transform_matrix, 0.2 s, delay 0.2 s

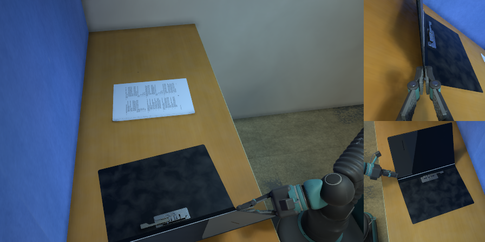R 485 120 792, 89 -14 -42, 13 -83 54, 2. Camera 706 507 1540, -11 -70 -71, -99 16 0
matrix: 0.428 0.125 0.895 0.485 0.539 -0.830 -0.142 0.120 0.725 0.543 -0.423 0.792; gripper: 0.002

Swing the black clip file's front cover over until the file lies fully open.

matrix: 0.383 0.176 0.907 0.484 0.860 -0.426 -0.281 0.133 0.337 0.887 -0.315 0.782; gripper: 0.000
